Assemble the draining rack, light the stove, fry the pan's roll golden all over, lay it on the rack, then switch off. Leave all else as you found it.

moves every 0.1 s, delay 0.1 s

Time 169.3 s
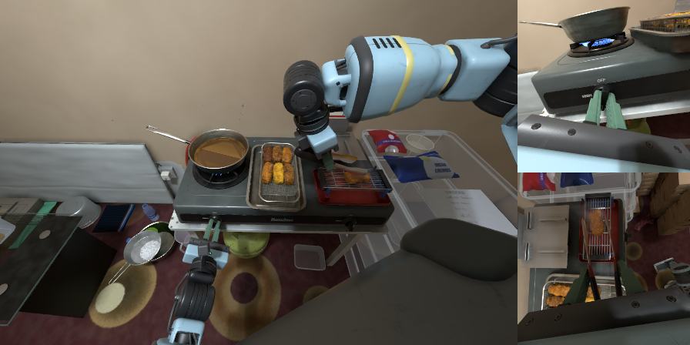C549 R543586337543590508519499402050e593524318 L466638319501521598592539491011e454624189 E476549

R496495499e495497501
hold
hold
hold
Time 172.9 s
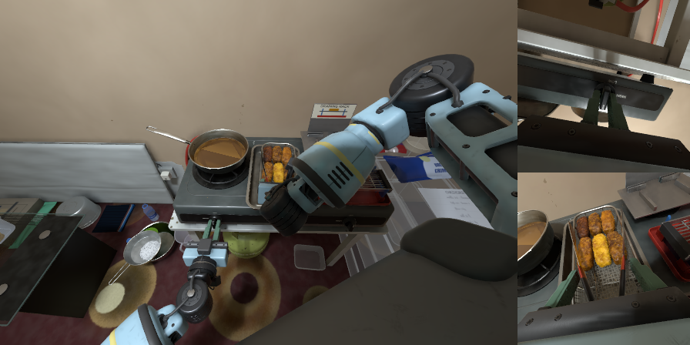C549 R516613340507560580600500491091e570537324 L466638319501521598400499501017e413611211 E476549

R499475489 L501499496
R500471484e498482498 L501498491
R500469479 L499497485499500499500
R499468476 L499496479
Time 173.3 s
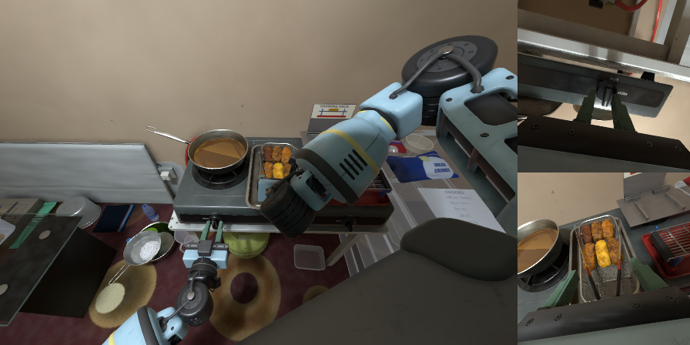C549 R516601333506560580600501492091e570530323 L466638315501521598400499502028e411611209 E476549

R500471478 L499495472500500499500
R500476481 L500493468
R500483486e493487498 L500494469e495499487
R500489491e493486498 L499494473500499499500e492498482
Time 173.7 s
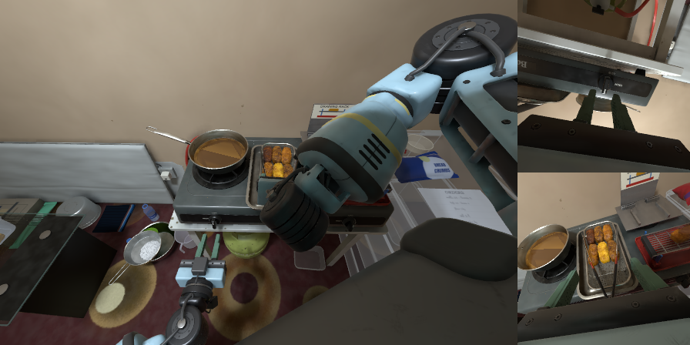C549 R516590324506560580600501492091e568524323 L466635302501521598400499502028e407611200 E476549

R500495496e497492499 L499495480
Re497497499 L500497487
L500499494
hold
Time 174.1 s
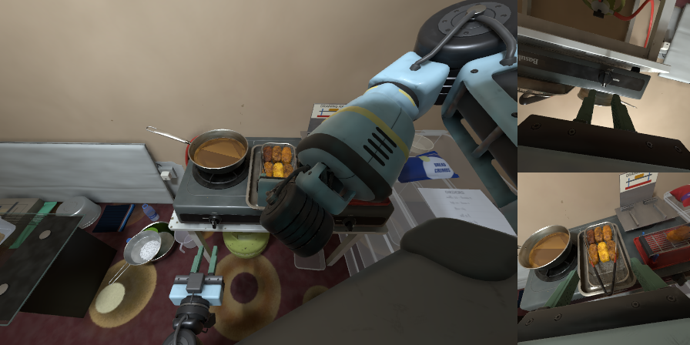C549 R516589323506560580600501492091e567522322 L466634296501521598400500501028e406610195 E476549

hold
hold
hold
hold
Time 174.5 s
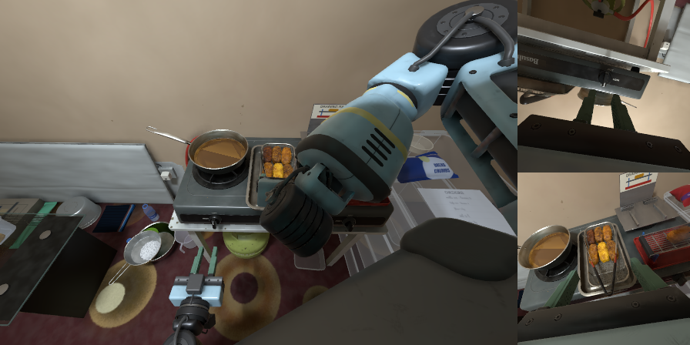C549 R516589323506560580600500492091e567522322 L466634296501521598400500501028e406610195 E476549

hold
hold
hold
hold
